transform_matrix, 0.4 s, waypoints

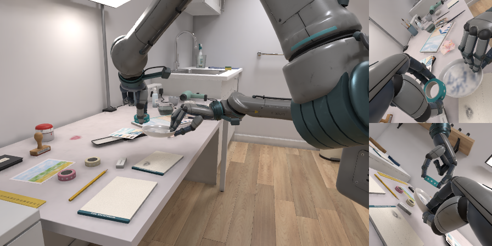R 582 264 97, 14 64 -75, 11 75 66, 0, tips 16 43 120, 21 57 122, 5 54 123, -12 57 119, -28 54 107. L 580 371 156, 12 -4 -99, -96 23 -12, 39, tips 16 -21 122, 24 -76 123, 6 -75 123, -8 -29 64, -17 -31 56. Camera -156 503 340, 91 -33 -27, -34 -94 1
right matrix: -0.984 0.109 0.140 0.582 0.174 0.747 0.641 0.264 -0.035 0.655 -0.754 0.097; gripper: 0.000; thumb: 0.016 0.043 0.120; index: 0.021 0.057 0.122; middle: 0.005 0.054 0.123; ring: -0.012 0.057 0.119; little: -0.028 0.054 0.107
left matrix: -0.237 -0.964 0.118 0.580 -0.971 0.234 -0.038 0.371 0.009 -0.123 -0.992 0.156; gripper: 0.039; thumb: 0.016 -0.021 0.122; index: 0.024 -0.076 0.123; middle: 0.006 -0.075 0.123; ring: -0.008 -0.029 0.064; little: -0.017 -0.031 0.056

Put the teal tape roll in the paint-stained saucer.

right matrix: -0.984 0.108 0.141 0.582 0.174 0.746 0.643 0.264 -0.035 0.657 -0.753 0.098; thumb: 0.017 0.064 0.109; index: 0.020 0.045 0.118; middle: 0.005 0.044 0.118; ring: -0.012 0.055 0.118
left matrix: -0.244 -0.950 0.192 0.594 -0.969 0.246 -0.015 0.342 -0.033 -0.190 -0.981 0.146; gripper: 0.024; thumb: 0.016 -0.032 0.119; index: 0.023 -0.071 0.122; middle: 0.006 -0.068 0.121; ring: -0.008 -0.029 0.063; little: -0.017 -0.031 0.057
